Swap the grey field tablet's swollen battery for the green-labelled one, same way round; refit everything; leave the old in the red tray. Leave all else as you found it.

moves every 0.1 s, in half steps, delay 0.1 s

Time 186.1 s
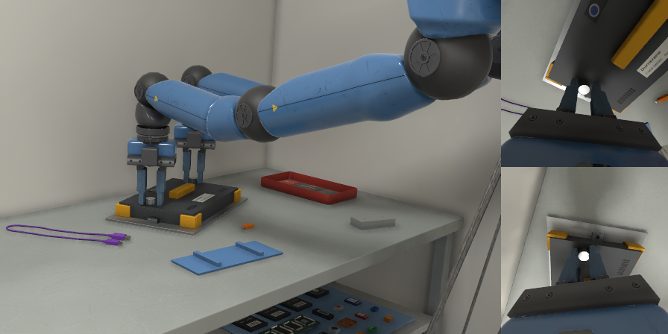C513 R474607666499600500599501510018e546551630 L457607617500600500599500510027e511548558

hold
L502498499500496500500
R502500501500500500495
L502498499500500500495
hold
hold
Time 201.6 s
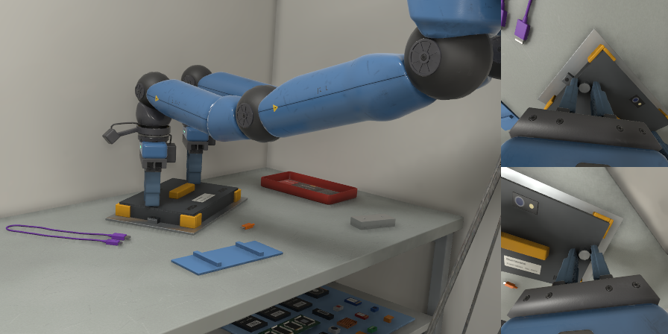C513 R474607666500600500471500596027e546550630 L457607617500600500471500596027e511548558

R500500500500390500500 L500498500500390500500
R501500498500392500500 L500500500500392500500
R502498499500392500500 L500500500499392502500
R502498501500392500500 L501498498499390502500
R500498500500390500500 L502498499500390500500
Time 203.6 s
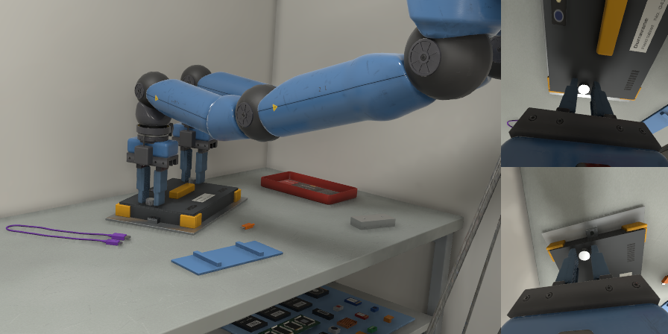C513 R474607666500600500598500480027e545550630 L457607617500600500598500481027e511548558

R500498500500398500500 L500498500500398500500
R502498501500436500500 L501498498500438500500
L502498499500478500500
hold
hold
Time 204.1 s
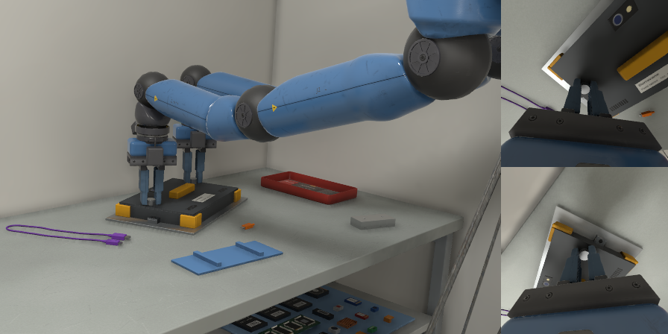C513 R474607666500600500596500529018e545550630 L456607617500600500596500530018e511548558

hold
hold
R502500501500542500500 L502498499500544500500
R502500501500586500500 L502498499500588500500
R502500501502602501500 L502498499500604500500
R502500501502602501500 L502498499500604500500
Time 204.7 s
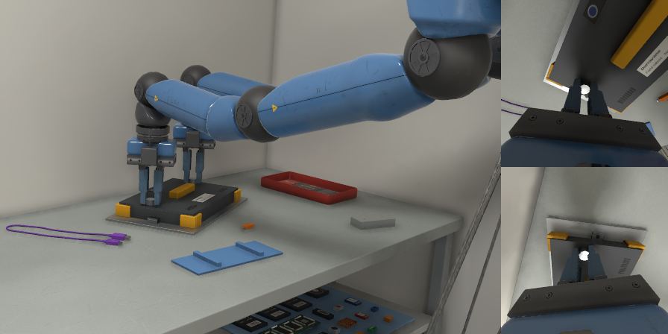C513 R474607666500600500598500478018e545550630 L457607617500600500598500480018e511548558

R502500501500602500500 L502498499500606500500
R502500501500602500500 L502498499500604500500
R502500501500604500500 L502498499500604500500
R502500501500602500500 L502498499500604500500
R502500499500602500500 L502498501500604500500
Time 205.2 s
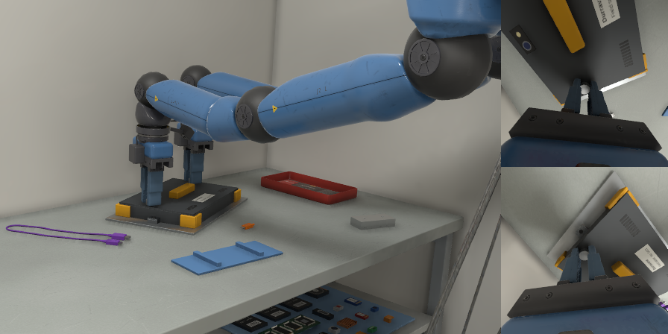C513 R474607666500600500537500407018e545550630 L457607617500600500538500407018e511548558

R502500499500604500500 L502498501500604500500
R502498499500602500500 L500498500500602500500
R502498499500602500500 L500498500500602500500
R502498499500602500500 L500498500500602500500
R502498499500602500500 L502498501500602500500
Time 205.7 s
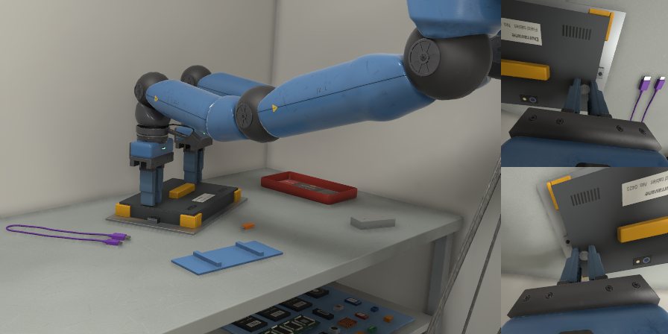C513 R474607666500600500445500417018e546550630 L457607616500600500445500417018e511548558

R502498499500604500500 L501498502500604500500
R502498499500604500500 L501498502500604500500
R502498499500602500500 L501498502502602501500
R502498499498602499500 L501498502502602501500
R502498499498604499500 L501498502500604500500
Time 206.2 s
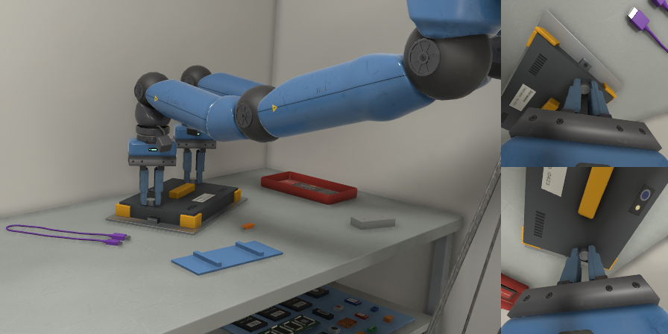C513 R474607666500600500401500489018e546551630 L457607616500600500401500489018e511548558

R502498501500600500500 L503498503500598500500
R502498501500576500500 L503498503502574501500
R502498501500550500500 L503498503502548501500
R502498501500538500500 L503498503500538500500
R502498501500536500500 L503498503500536500500
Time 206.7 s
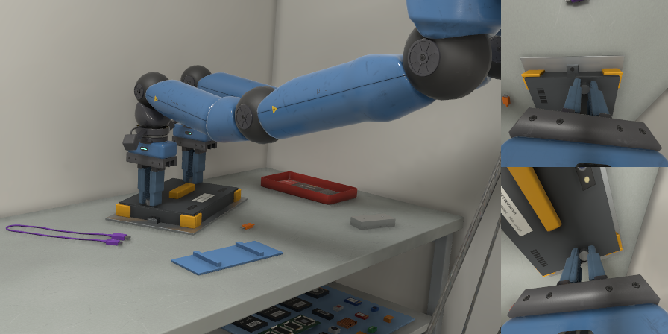C513 R474607666500600500419500558018e546550630 L456607616500600500418500558018e511548558

R502498501500534500500 L503498503500534500500
R502498499500534500500 L504498501500534500500
R501498498500534500500 L502498501502534501500
R501498498500536500500 L502498501500534500500
R502498499500536500500 L502498501500536500500
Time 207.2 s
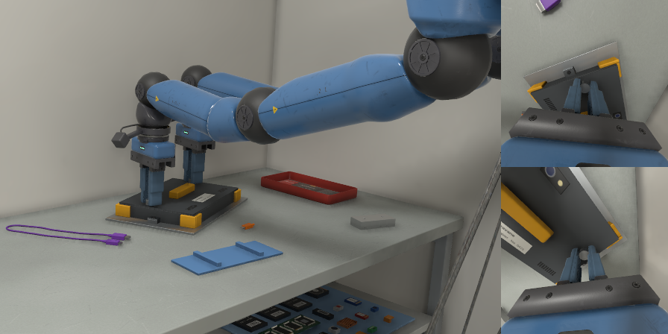C513 R474607666500600500441500581018e546550630 L457607617500600500441500580018e512548558

R502498501500536500500 L502498501500536500500
R500498500500498500500 L500498500500498500500
hold
hold
hold
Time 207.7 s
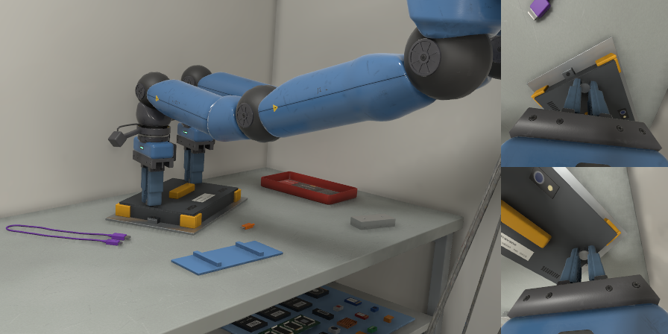C513 R474607666500600500446500584018e546550630 L457607617500600500446500584018e512548558

hold
R501498498500498500510
hold
hold
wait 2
R502500501500468500500
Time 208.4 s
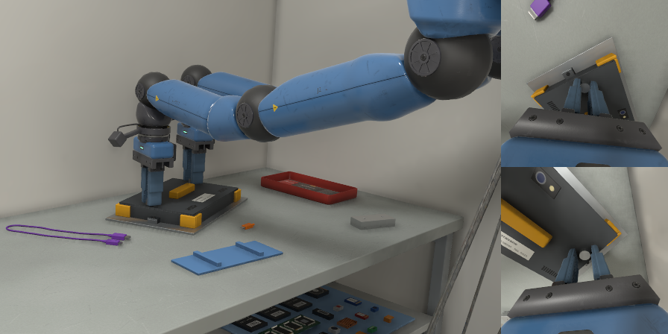C513 R474607666500600500446500584028e546550630 L457607617500600500446500584018e511548558

R502500501500424500500
R500500500500398500500
R500498500500392500500
R500498500500392500500
R500500500500392500500
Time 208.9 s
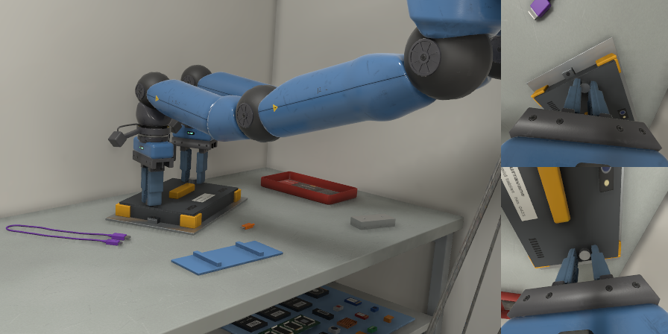C513 R474607666500600500401500512028e545550630 L457607617500600500446500584018e511548558

R500500500500390500500
R501500498500390500500
R501500498500390500500
R501500498500392500500
R502498501500424500500
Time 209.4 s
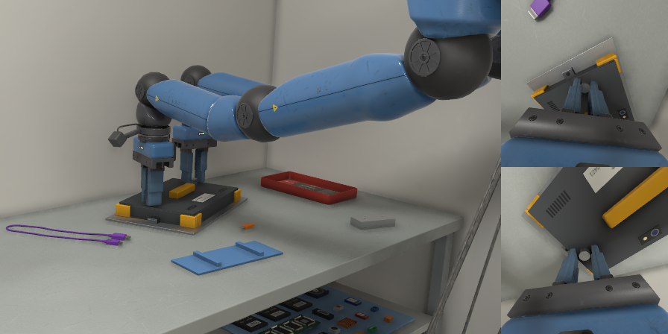C513 R474607666500600500439500421028e545550630 L457607617500600500446500584018e511548558

R502498501500468500500
hold
R500500500500500500482
hold
hold
hold
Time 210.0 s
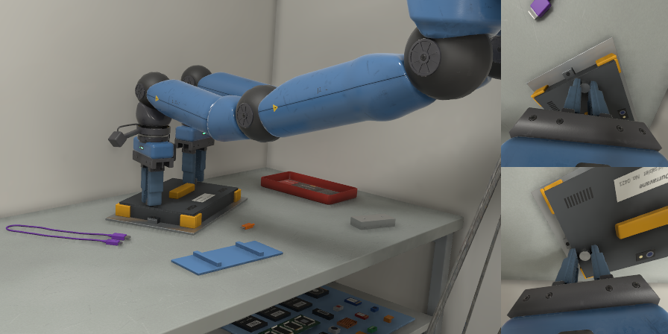C513 R474607666500600500451500413021e546550630 L457607617500600500446500584018e511548558

hold
R500498500
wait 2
R500498500500542500500
R500498500500584500500
R500498500500600500500
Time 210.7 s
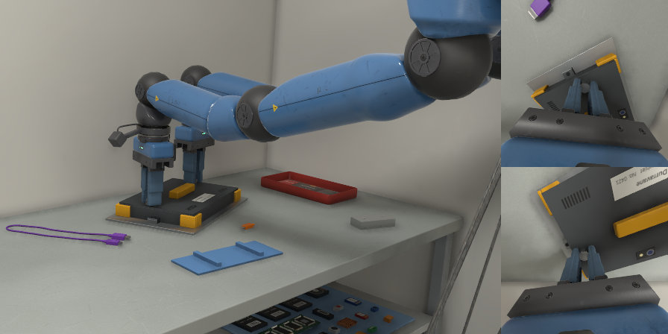C513 R474607666500600500441500419018e545550630 L457607617500600500446500584018e511548558

R500498500500602500500
R502498501500602500500
R502498501500598500500
R502500501500576500500
R501500498500550500500
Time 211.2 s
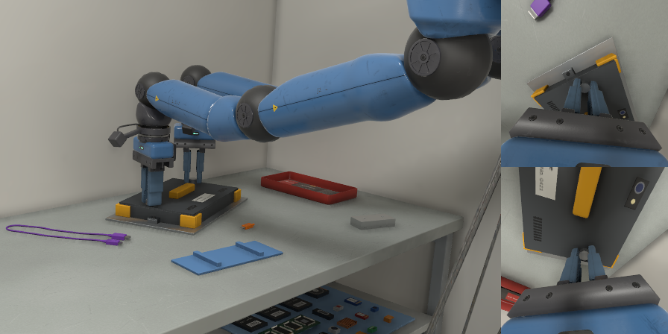C513 R474607666500600500400500505018e545550630 L457607617500600500446500584018e511548558

R501500498500538500500
R502500499500534500500
R502500501500534500500
R502500501500538500500
R502500501500562500500
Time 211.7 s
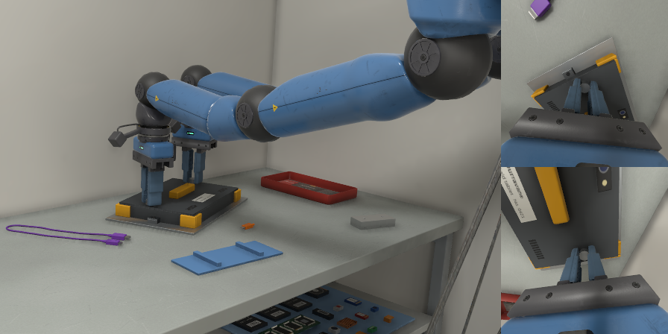C513 R474607666500600500407500536018e546550630 L457607617500600500446500584018e511548558

R501500498500588500500
R501500498500600500500
R501498498500594500500
R502498501500560500500
R500498500500522500500
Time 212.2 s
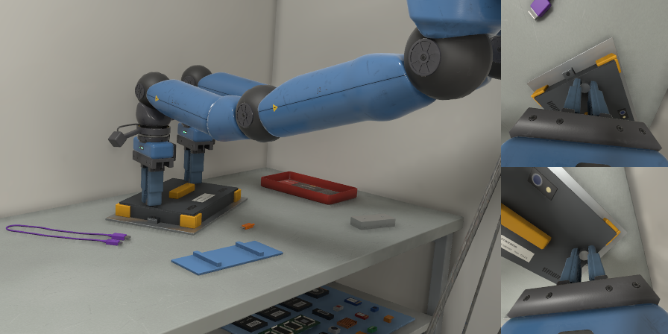C513 R474607666500600500456500590018e546550630 L457607617500600500446500584018e511548558

hold
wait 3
R500498500500500500510
hold
hold
hold
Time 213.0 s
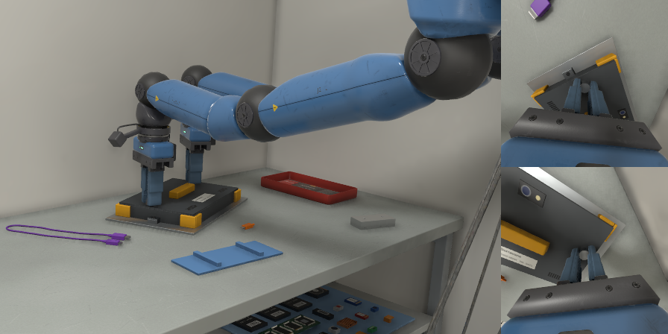C513 R474607666500600500465500594023e546550630 L457607617500600500446500584018e511548558

R501500498
hold
R501500498500476500500
R500500500500432500500
R500500500500402500500
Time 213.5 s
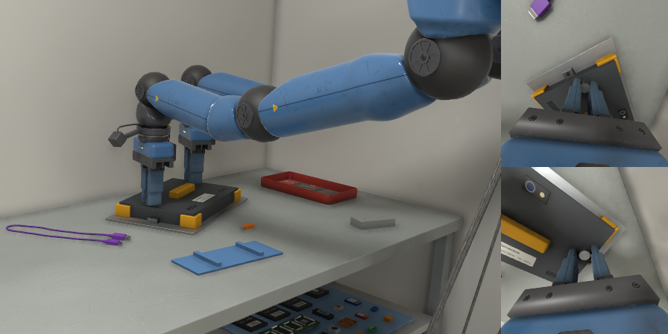C513 R474607666500600500444500583028e546550630 L457607617500600500446500584018e511548558

R500498500500392500500
R501498498500390500500
R501500498500390500500
R502500499500392500500
R502500501500392500500
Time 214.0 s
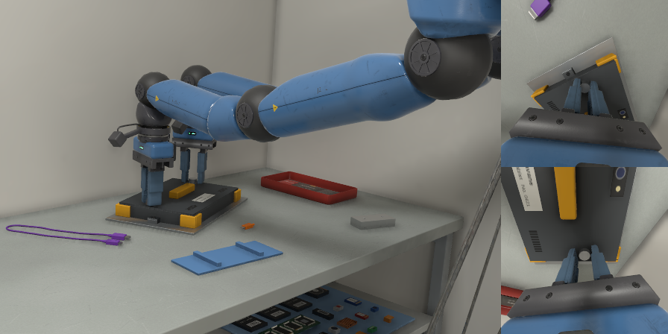C513 R474607666500600500400500506028e545550630 L457607617500600500446500584018e511548558

R500500500500390500500
R500498500500392500500
R501498498500416500500
R501498498500460500500
hold
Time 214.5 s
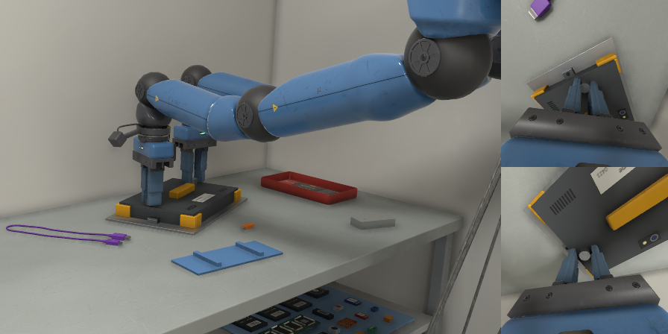C513 R474607666500600500433500426028e545550630 L457607617500600500446500584018e511548558

R500500500
R500500500500500500482
hold
hold
hold
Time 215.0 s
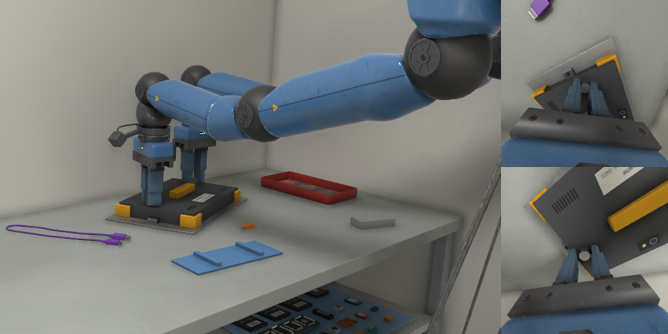C513 R474607666500600500433500425019e545550630 L457607617500600500446500584018e511548558

hold
hold
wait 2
R502498501500546500500
R502498501500592500500
R500498500500608500500
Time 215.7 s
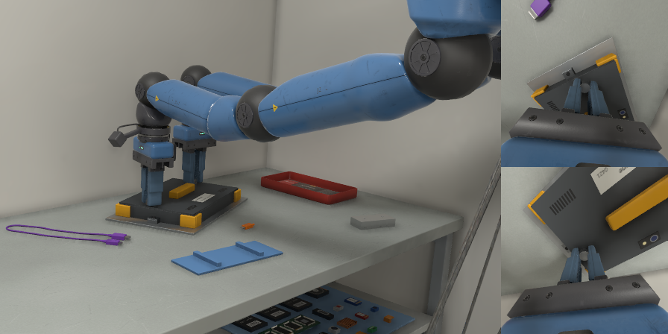C513 R474607666500600500424500435018e545550630 L457607617500600500446500584018e511548558

R500500500500464500500
hold
hold
hold
R502500499500498500500
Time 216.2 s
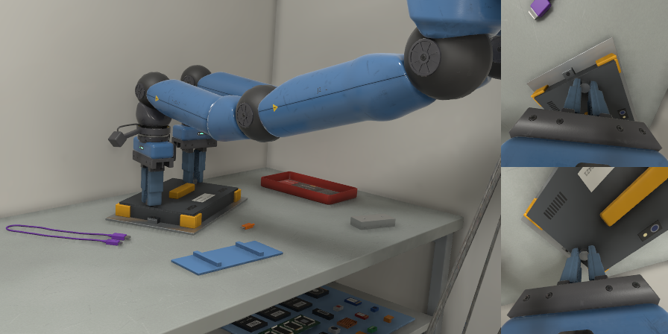C513 R474607666500600500421500438018e545550630 L457607617500600500446500584018e511548558

R502500499500514500500 L500500500500514500500
R502500499500544500500 L500500500500542500500
R501500498500570500500 L500500500500564500500
R500500500500580500500 L502500501500572500500
R500498500500566500510 L502498501500558500510
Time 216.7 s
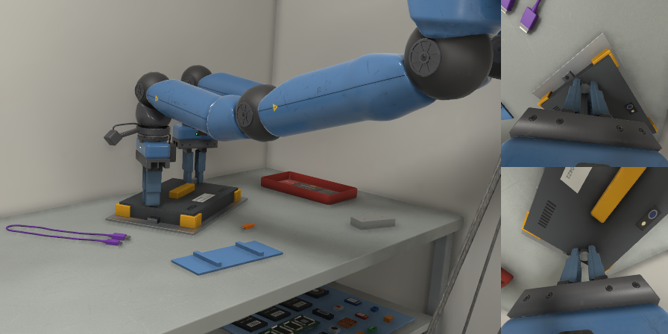C513 R474607666500600500407500463018e546550630 L457607617500600500469500595018e511548558

R499498502500534500500 L502498501500530500509
hold
R502498501500502500500
hold
R500500500 L500500500
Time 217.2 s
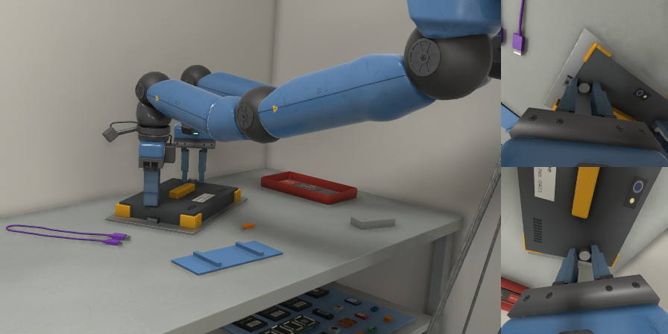C513 R475607666500600500400500492028e546550630 L457607617500600500496500600027e512548558

hold
hold
hold
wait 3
L499500498
hold
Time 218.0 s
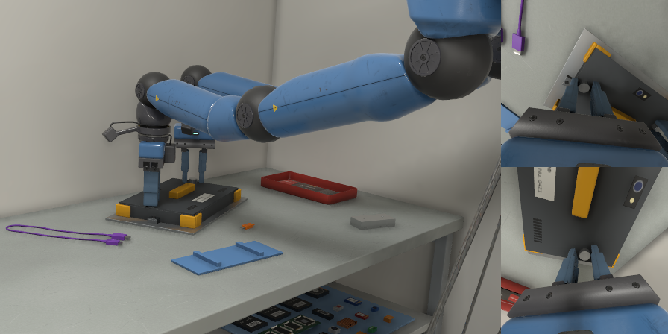C513 R474607666500600500400500492028e545550630 L457607617500600500496500600027e511548558

hold
hold
R500498500500500500482
hold
hold
hold
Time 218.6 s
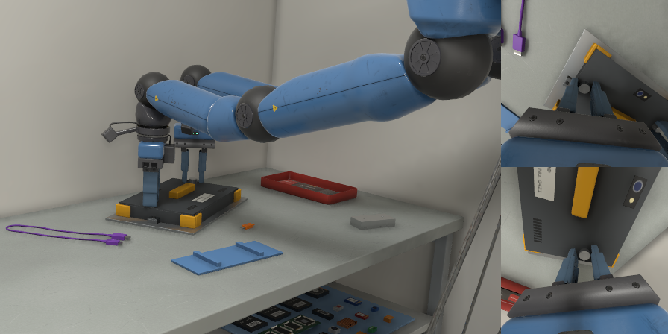C513 R474607666500600500400500492028e545550630 L457607617500600500496500600027e511548558

hold
hold
hold
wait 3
R502500499500530500500
R502500499500558500500
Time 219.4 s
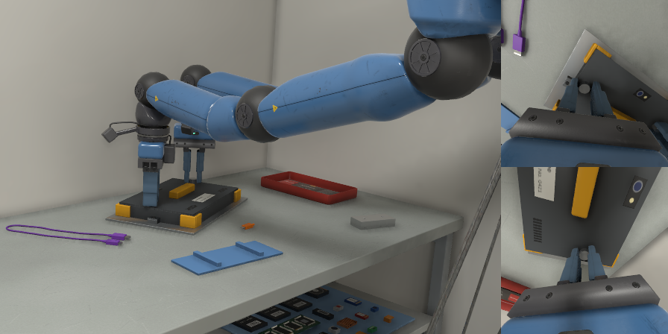C513 R474607666500600500400500495018e545550630 L457607617500600500496500600027e511548558

R502500501500568500500
R502500501500568500500
R502500501500552500500
R502500501500534500500
R502500501500526500500
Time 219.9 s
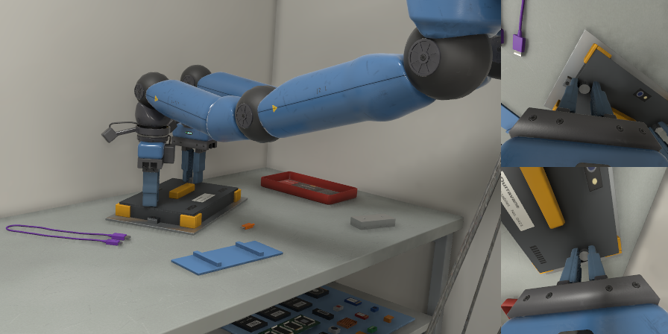C513 R474607666500600500413500549018e545550630 L457607617500600500496500600027e511548558

R500498500500496500500
hold
hold
hold
hold
R501498498500530500504
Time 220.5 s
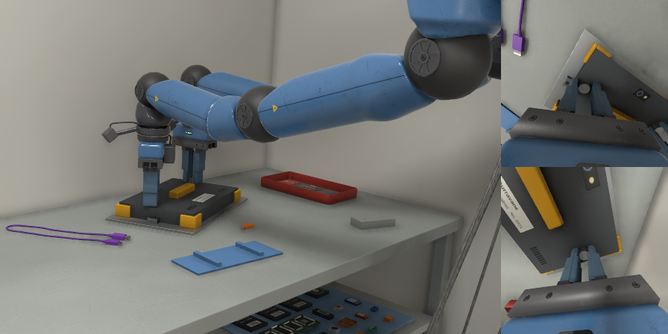C513 R474607666500600500412500548017e545550630 L457607617500600500496500600027e511548558

R501498498500558500500
R502498501500570500500
R502498501500566500510
R502498501500542500500
hold
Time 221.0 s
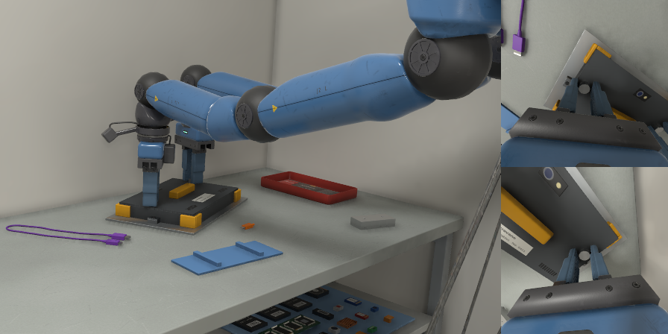C513 R474607666500600500446500584028e545550630 L457607617500600500496500600027e511548558

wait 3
R501500498
hold
R499498498
hold
hold
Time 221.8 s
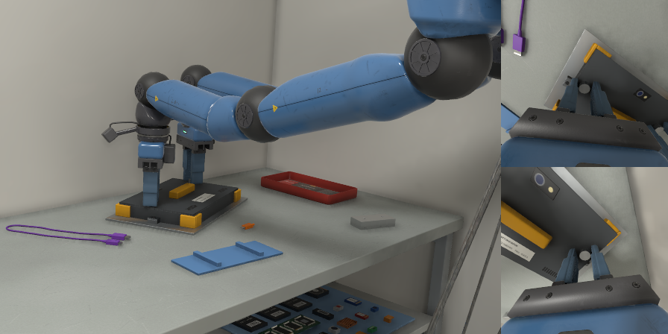C513 R474606666500600500448500585028e545550630 L457607617500600500496500600027e511548558

hold
R502490501 L500488500
R502476499500500500533 L501474498500500500533
R501452496 L499450496
R500432494 L498432491
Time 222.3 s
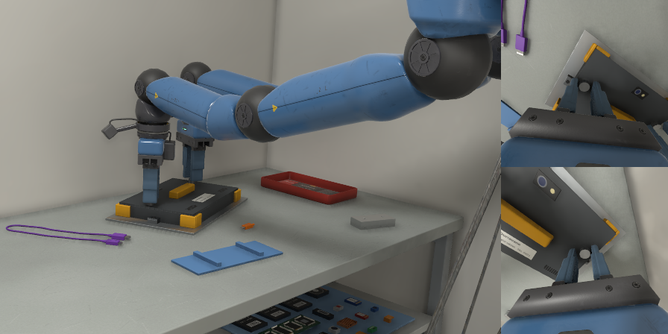C513 R474603666500600500448500585028e545550630 L457603616500600500496500600027e511548558

R498426493 L497426489
R498436491 L495436486
R498454493 L497454489
R499474496 L498474493
R501490498 L501490498
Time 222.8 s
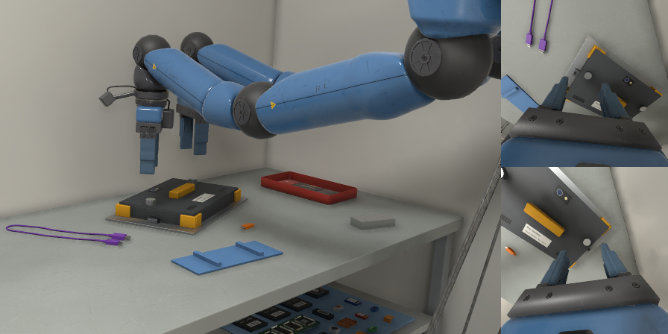C513 R473587664500600500448500585061e543546629 L455587614500600500496500600060e510546558

L500498500
hold
hold
hold
hold
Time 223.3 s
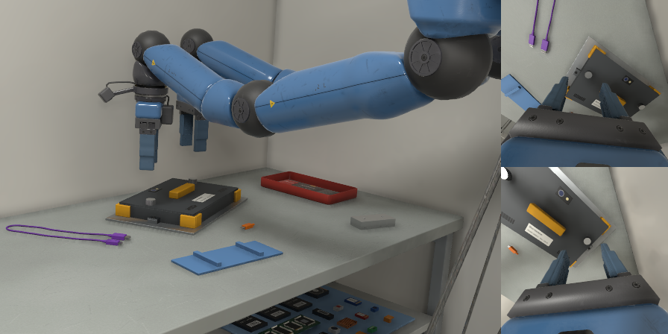C513 R473586664500600500448500585061e543545629 L455587614500600500496500600060e510546558

hold
hold
hold
hold
hold
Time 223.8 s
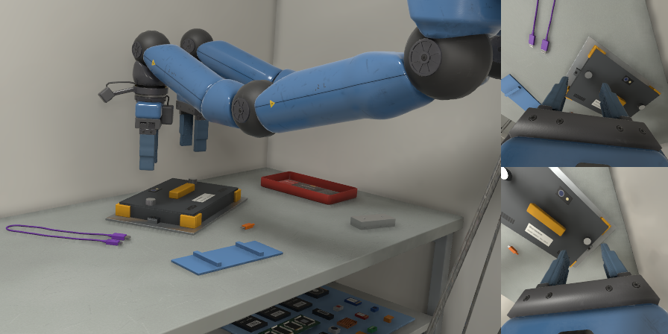C513 R473586664500600500448500585061e543545629 L455587614500600500496500600060e510546558

done
